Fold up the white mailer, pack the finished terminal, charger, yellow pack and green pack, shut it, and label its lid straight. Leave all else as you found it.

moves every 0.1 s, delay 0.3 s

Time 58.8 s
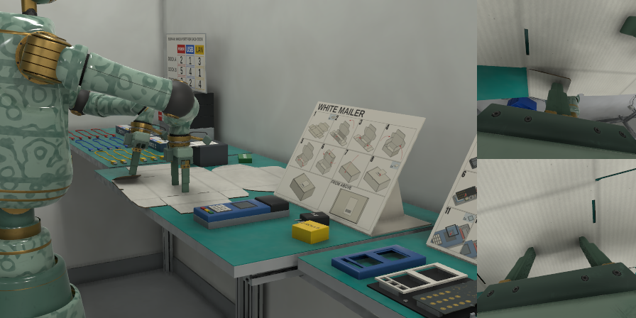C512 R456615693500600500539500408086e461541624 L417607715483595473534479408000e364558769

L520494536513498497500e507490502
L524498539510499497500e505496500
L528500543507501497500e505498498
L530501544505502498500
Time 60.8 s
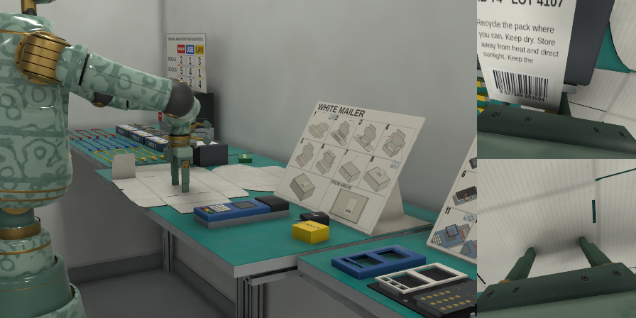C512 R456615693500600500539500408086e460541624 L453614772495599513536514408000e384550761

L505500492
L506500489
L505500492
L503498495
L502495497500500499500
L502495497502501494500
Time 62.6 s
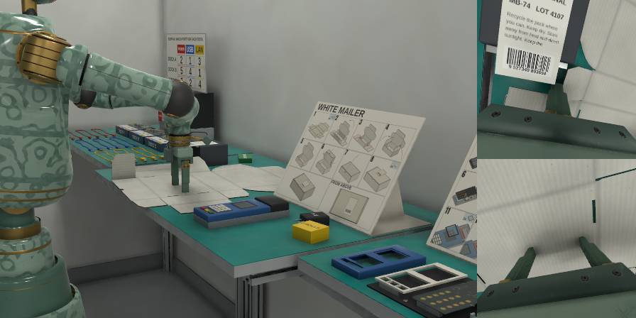C512 R456615693500600500539500408086e461541624 L455604766531595497546483413000e365552772

L513488473
L515493468
L516500466
L516509467
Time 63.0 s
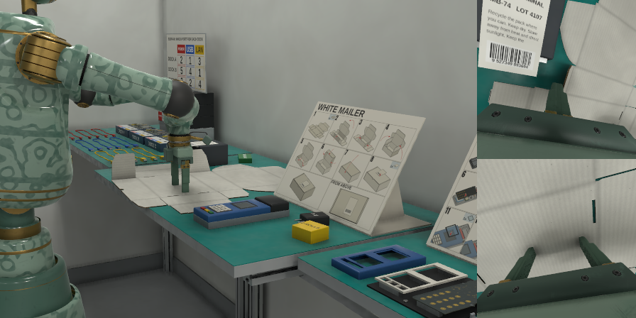C512 R456615693500600500539500408086e461541624 L458597759534594492545477414000e367551771

L515517469
L512522475
L509523481
L505521488
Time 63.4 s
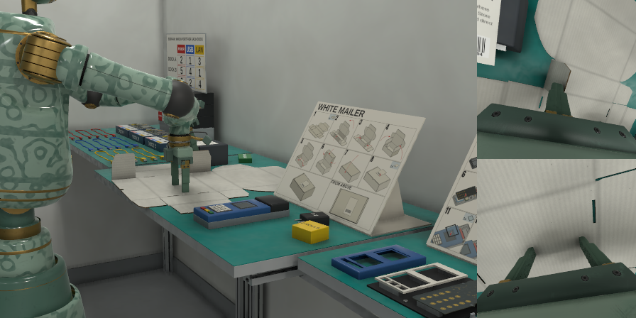C512 R456615693500600500539500408086e461541624 L465598743533594492545477414000e377553764

L504518492
L502513496
L501508498
L501504500
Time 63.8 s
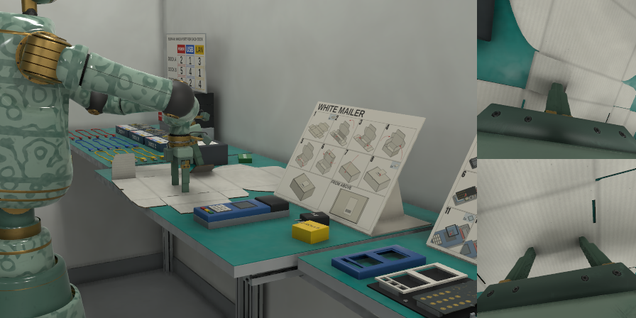C512 R456615693500600500539500408086e461541624 L469606735533594492545477414000e380556759

hold
hold
hold
hold
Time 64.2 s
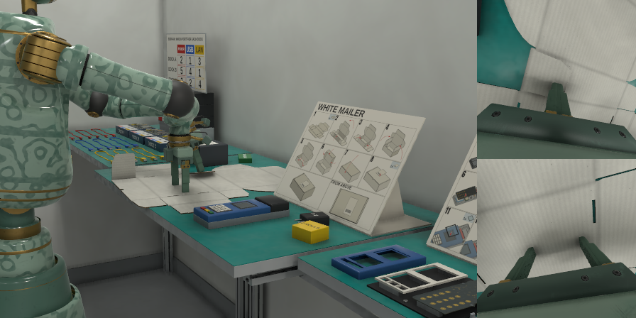C512 R456615693500600500539500408086e461541624 L469610734533594492545476414000e380558758

L502501501
L502502501
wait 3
R501495498500500500460 L492490504503502502500
R500480494500500500460 L483479507506505504500
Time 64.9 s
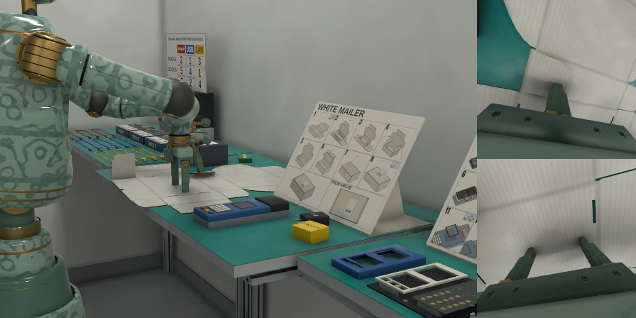C512 R456615693500600500539500408086e461541624 L469610734534594492545476414000e380558758

R495474478499501499460 L477477507508512508500
R491479459497501499460 L475483507510519512500
R490487449496501499465 L478489506510523514500
R489493446496501499500 L481494504508525514500
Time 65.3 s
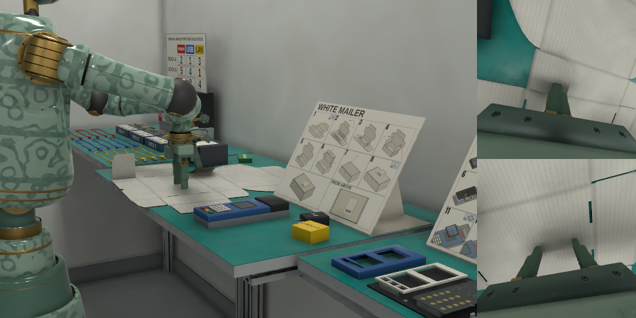C512 R456612693500600499539500408046e462539623 L466606736531595495543482411000e379556761

R488495445496501499500 L485499498506527511500
R488494445495501499500 L488504490504529507500
R488494445495501499500 L491507483502529504500
R489497447495501499500 L493509481501529503500
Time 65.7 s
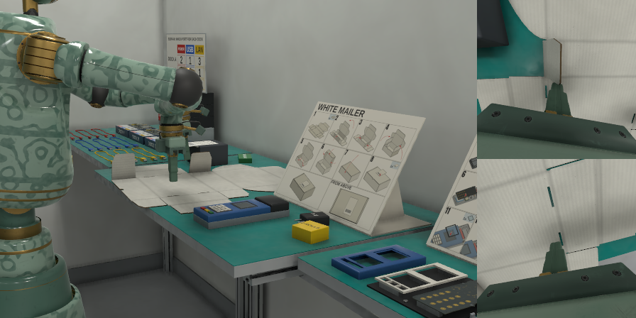C512 R452605673502600495538495408000e466532607 L457601738513599502513500401000e381550763

R491506457496501499500 L494509479500529503500
R493517469 L493510479500529503500
R495524484498500500500 L493510480500529503500
R498525494 L494510481500529503500
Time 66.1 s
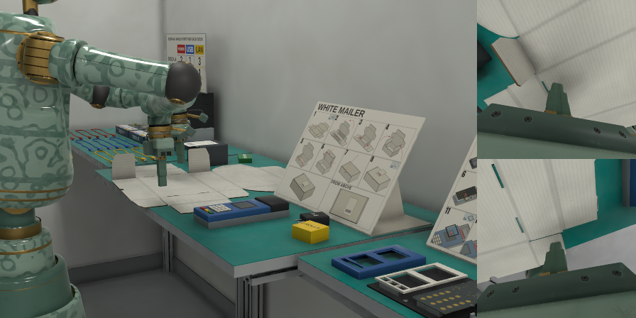C512 R447603647505599489536488408000e466529586 L452604731506600502464504407000e382552760

R499521500 L494509480500529503500
R499516500 L493509481500528502500
R500509500 L494508482500524502500
L496506487500519501500
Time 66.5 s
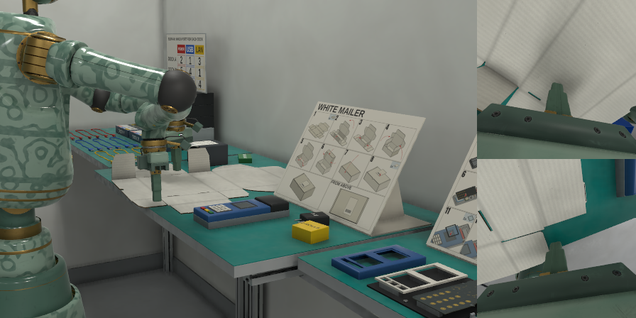C512 R445612641505599487536486408000e464533584 L450607723503600500431502428000e383554758

L498503493500511501500
hold
L500500500
hold
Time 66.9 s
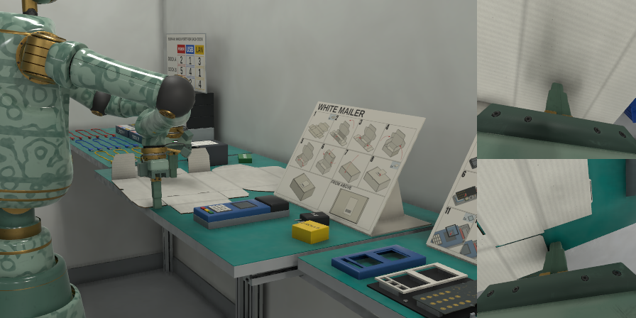C512 R445616641505599487536486408000e464536584 L447611716500600500409500458000e385556754

hold
hold
hold
L499499499
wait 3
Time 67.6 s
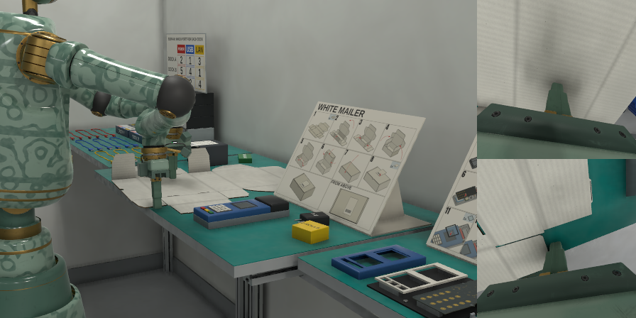C512 R445616641505599487536486408000e464536584 L447611716500600500408500460000e385557754

L500500500500500500540
L500500500500500500540
L500500500500500500540
L500500500500500500540
L500500500500500500537
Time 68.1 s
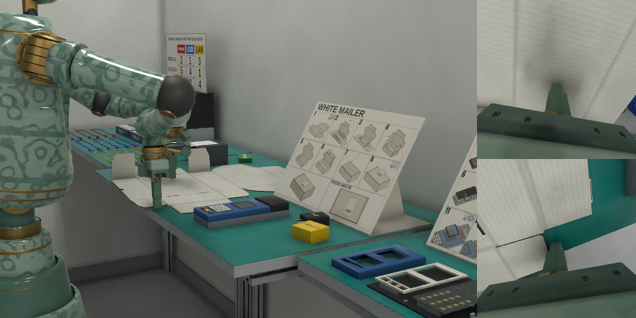C512 R445616641505599487536486408000e464536584 L447611715500600500408500460010e385557754

hold
hold
hold
hold
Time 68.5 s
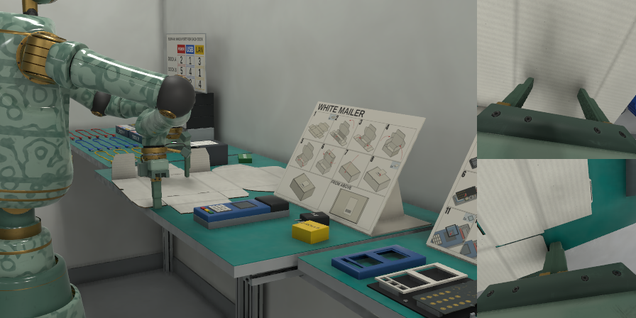C512 R445616641505599487536486408000e464536584 L447611715500600500408500460087e385557754

hold
L499503500
L497509500
R499502501 L497513500
R499501503 L498512500500501500500
R499500505 L499511500
R498500507
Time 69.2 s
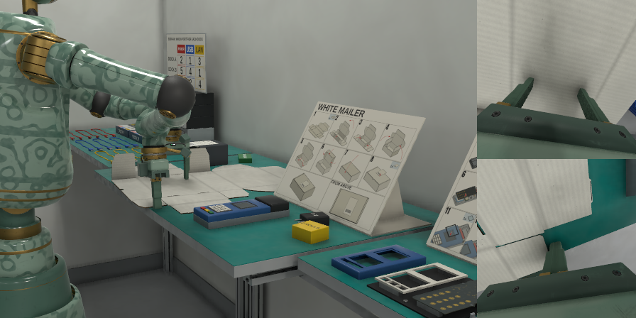C512 R445616641505599487536486408000e464536584 L446614715500600500408500460086e384558754

R499499506
R500497504
R501494502499500503500
R501493502497501509500
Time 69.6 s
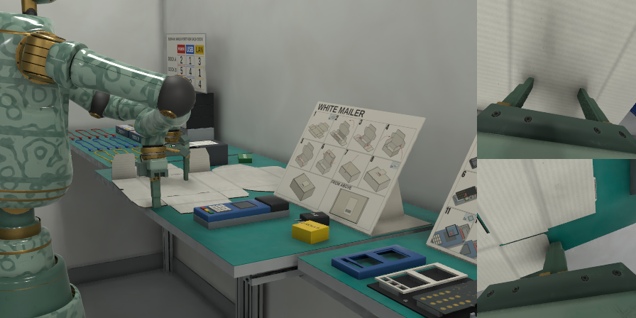C512 R444616643505599487536486408000e464536586 L446614715500600500408500460086e384558754

R501494502495501514500
R501494503494500516500
R500492504498497514500
R500491503505495510500
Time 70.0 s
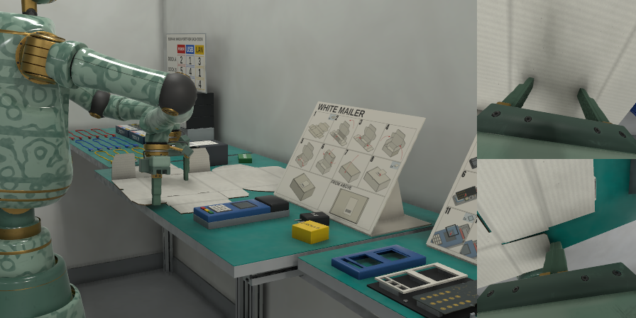C512 R444614643496598483536485408000e465535587 L446614715500600500408500460086e384558754

R501490502511495507500
R500489504515496508500
R498488506516498509500
R497487508516499508500
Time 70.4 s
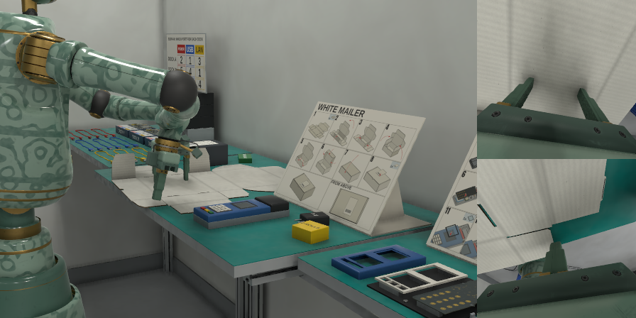C512 R444610644479596484543494410000e465533587 L446614715500600500408500460086e384558754

R497485511513500506500
R495483514
R493484519
R491486525500500501500
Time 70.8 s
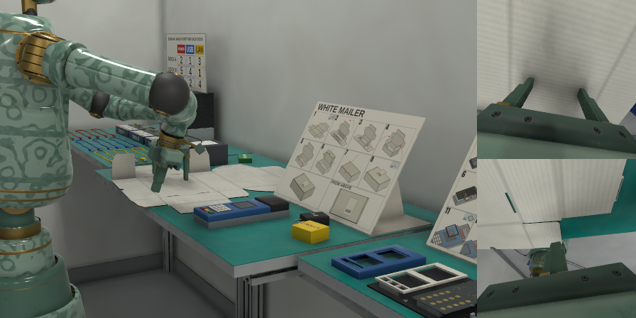C512 R443605647468595505545520413000e462534576 L446614715500600500408500460086e384558754

R489490529
R487496533e507506533
R486504535
R486512534
